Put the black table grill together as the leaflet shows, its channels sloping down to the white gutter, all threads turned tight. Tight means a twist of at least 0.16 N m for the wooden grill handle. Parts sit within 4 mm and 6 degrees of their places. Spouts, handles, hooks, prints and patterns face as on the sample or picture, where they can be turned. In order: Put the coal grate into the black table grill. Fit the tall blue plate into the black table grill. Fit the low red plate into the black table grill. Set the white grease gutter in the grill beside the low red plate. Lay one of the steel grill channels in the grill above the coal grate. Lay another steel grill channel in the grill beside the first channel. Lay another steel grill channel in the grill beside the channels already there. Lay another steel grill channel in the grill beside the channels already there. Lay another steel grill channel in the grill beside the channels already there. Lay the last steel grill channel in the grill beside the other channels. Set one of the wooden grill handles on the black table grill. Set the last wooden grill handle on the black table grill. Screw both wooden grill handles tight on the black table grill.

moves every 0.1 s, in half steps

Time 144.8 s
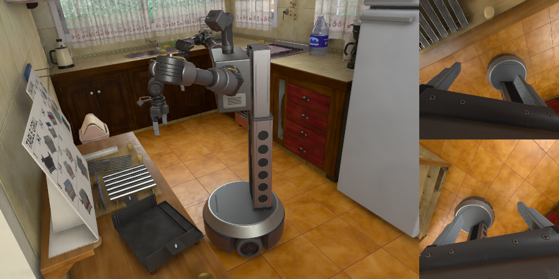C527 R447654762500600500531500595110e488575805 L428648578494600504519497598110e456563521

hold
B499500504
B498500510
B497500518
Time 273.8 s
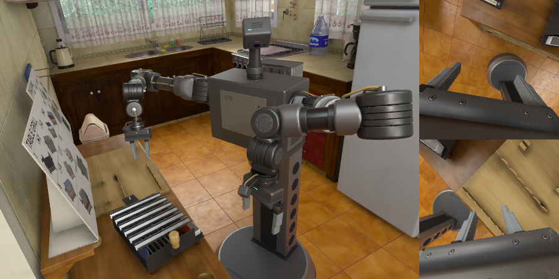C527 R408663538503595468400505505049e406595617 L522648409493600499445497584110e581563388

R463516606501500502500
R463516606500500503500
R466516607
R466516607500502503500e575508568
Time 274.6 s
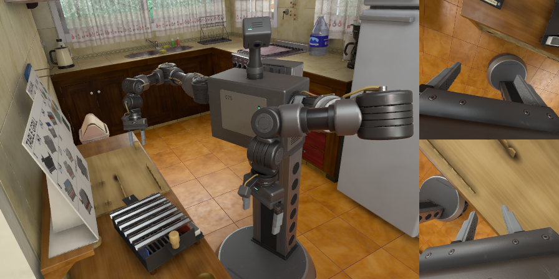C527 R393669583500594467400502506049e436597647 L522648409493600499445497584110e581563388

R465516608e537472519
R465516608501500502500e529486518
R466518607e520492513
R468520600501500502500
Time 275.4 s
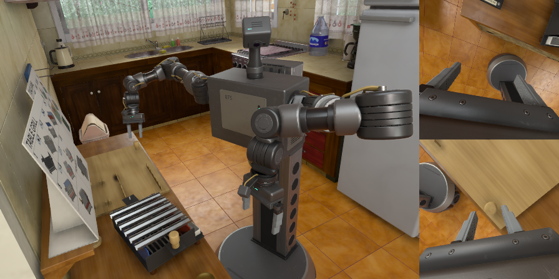C527 R383675617499595467400501507049e442591650 L521648409493600499445497584110e581563388

hold
hold
hold
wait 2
R500500497
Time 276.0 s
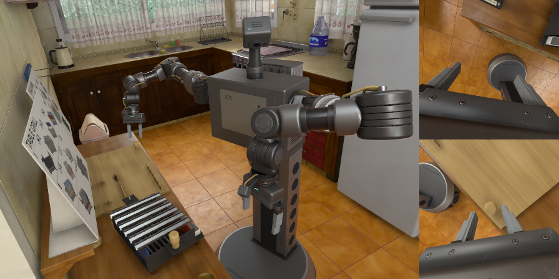C527 R383675617498595468400501507049e442591650 L522648409493600499445497584110e581563388

hold
hold
hold
R499520498
R496540495498498501500
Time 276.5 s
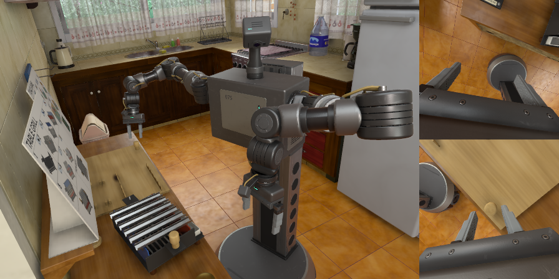C527 R382677616498595468400501507049e442591650 L522648409493600499445497584110e581563388

R496544495
R498540494e491518495
R500534493
R501526494
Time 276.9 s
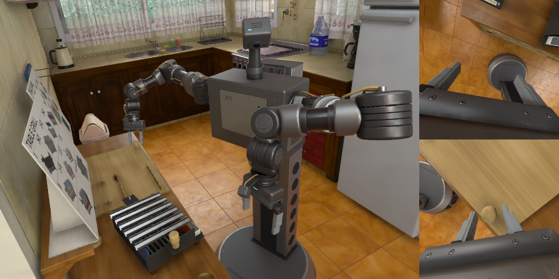C527 R382686615498594467400500506049e439595649 L521648409493600499445497584110e581564388

R500516497
hold
hold
R500498500500500500460
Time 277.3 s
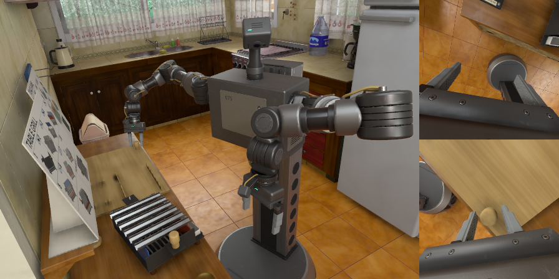C527 R382688615498594467400500506049e439595649 L521648409493600499445497584110e581564388

R500498500500500500460
R500500500500500500460
R500500500500500500468
hold
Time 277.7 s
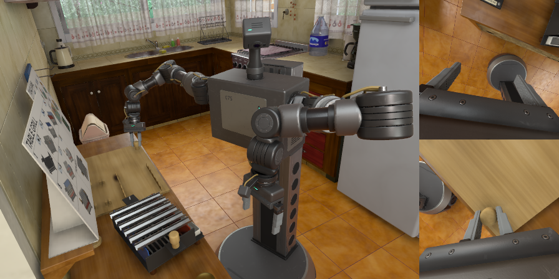C527 R382687615498594467400500506029e439595649 L522648409493600499445497584110e581564388

hold
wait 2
R503480490500502500500
R505462474
R512458443500506500500
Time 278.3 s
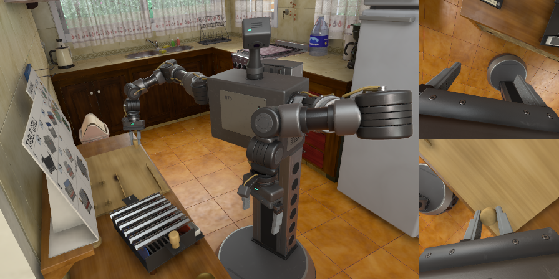C527 R382683611498594467400500507029e440594649 L521648409493600499445497584110e581564388

R515464415500510500500
R517470401500510500500e492514496
R518474395500510500500
R518478395500512500500
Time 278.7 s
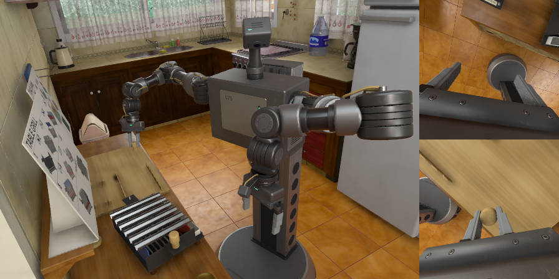C527 R386677590495595468401500515029e438596648 L522648409493600499445497584110e581563388

R519478394500512500500
R519480394499510498500
R519480394497510500500
R519480394499512498500
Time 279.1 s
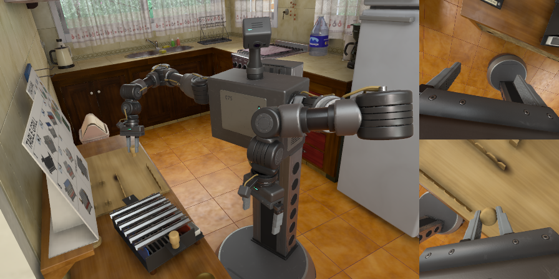C527 R390672568492594468403500523029e429597642 L522648409493600499445497584110e581563388

R521480396500512500500
R519480394500512500500
R519480394500512500500
R518480395500512500500
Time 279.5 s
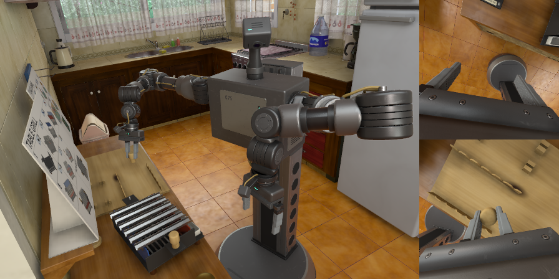C527 R394668545489595469405500532029e414598629 L522648409493600499445497584110e581563388

R519480394500510500500
R518480395500510500500e431496394 Le500500500
R519480394499512498500e438484386 Le500500500
R518480393498512501500e447468379
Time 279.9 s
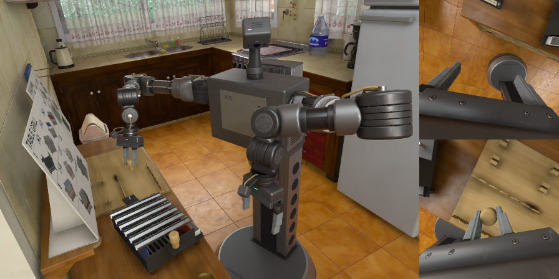C527 R398664523487594470408500539029e399598606 L521648409493600499445497584110e581563388

R519482394500512500500e456454377
R519480397500512500500e469440375
R519480397500512500500e481434373
R519484397500512500500e490440376
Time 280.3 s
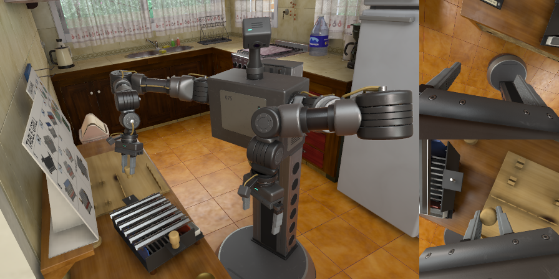C527 R402660501484594471412500547029e392586579 L521648409493600499445497584110e581563388

R519486394500512500500e502440375
R521492396500510500500e510456379
R519498400498510501500e515476385
R515506418498508501500
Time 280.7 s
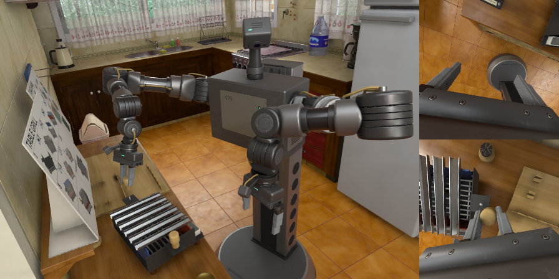C527 R407659479482594473416499554029e394577553 L522648409493600499445497584110e581563388

R510510444500506500500
R506506472
R501502492
hold
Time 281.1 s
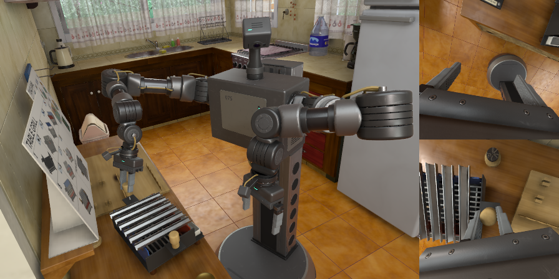C527 R407660474482595473417499556029e395577544 L522648409493600499445497584110e581563388

hold
hold
hold
R501510502
R502520503
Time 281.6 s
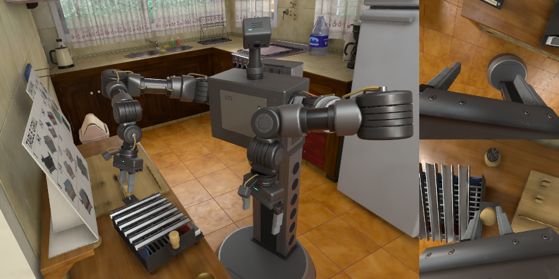C527 R408661474481595473417500556029e395578544 L522648409493600499445497584110e581563388

R501524502497500500500
R498520501
R500512500500500500500
hold
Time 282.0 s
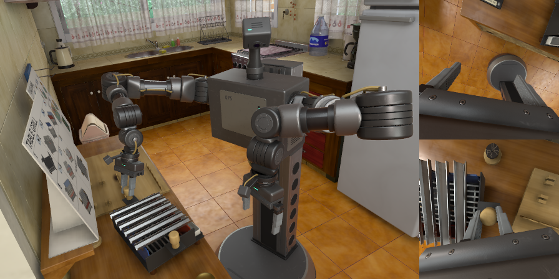C527 R407665474482594472417500556029e394581544 L521648409493600499445497584110e581563388

hold
L477502503500502500460e473482508
L450504503502502499460e444474513
L422504504500504497460
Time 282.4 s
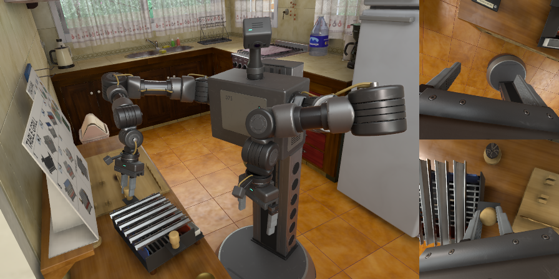C527 R407665474482594472417500556029e394581545 L516648410494600499446497584110e575561389

L408506505500506497500
L401508506499506498460
L401508508499504498462
L401506508500504497500
